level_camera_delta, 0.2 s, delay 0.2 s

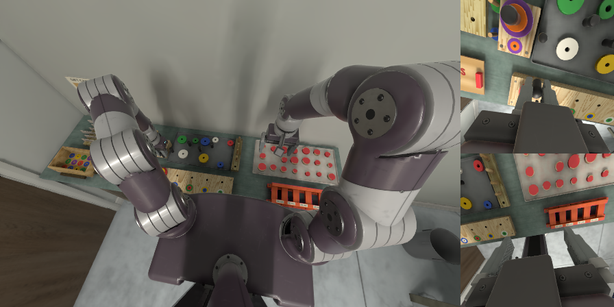R 169 555 316, 0 100 0, 99 0 -16, 94. L -341 755 409, 0 100 0, 100 0 -7, 20. Base. Camera 874, 0 88 48, 100 0 0

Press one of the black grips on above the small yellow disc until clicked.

R500500500500500500500 L483504444499500500480 B500500500
